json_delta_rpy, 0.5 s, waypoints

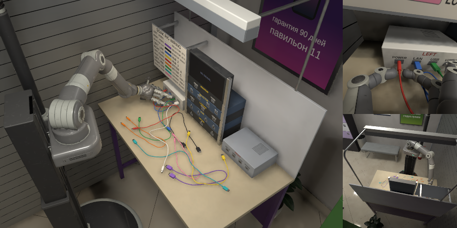R 642 522 37, 90 11 -41, 15 -99 6, 11, tips 0 -19 158, 30 120 161, 0 16 159, -30 120 161. Camera 147 -994 1338, 25 68 -69, 94 -35 0

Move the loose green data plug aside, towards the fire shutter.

{"arm": {"position": {"x": -17.8, "y": 19.2, "z": 19.8}, "rotation": {"roll": 8.1, "pitch": 2.3, "yaw": 0.2}, "grip": 0.10, "thumb": {"thumb_x": 0.0, "thumb_y": -1.2, "thumb_z": 0.4}, "index": {"index_x": 0.0, "index_y": 5.0, "index_z": -4.0}, "middle": {"middle_x": 0.0, "middle_y": 2.7, "middle_z": 1.0}, "ring": {"ring_x": 0.0, "ring_y": 4.8, "ring_z": -3.7}}}
